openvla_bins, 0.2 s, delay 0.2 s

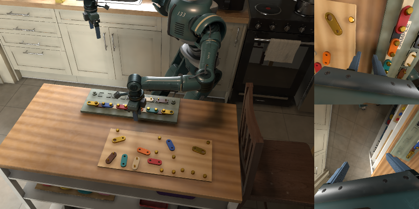R -345 -408 1509, 0 71 70, 46 63 -63, 110. L -96 53 1317, 0 71 71, 26 -68 68, 34. Base. Camera 1043, 0 -71 -71

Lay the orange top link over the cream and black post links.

128 128 128 128 128 128 255 136 156 101 129 133 133 78 128 128 128
